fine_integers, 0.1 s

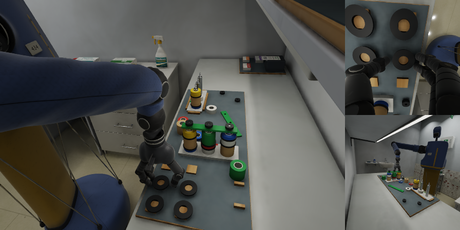R 548 -445 34, -1 0 -100, -91 41 1, 61, tips 0 -43 176, 15 42 178, -15 40 178. Camera 561 -896 600, 9 82 -56, 98 -16 -8
54766,-44493,3390,16995,-26296,-40,6107,0,-4264,17645,1517,4154,17814,-1517,4032,17772

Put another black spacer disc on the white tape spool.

54709,-44522,3253,16985,-26286,-57,5284,0,-3782,17642,1517,3667,17813,-1517,3628,17769
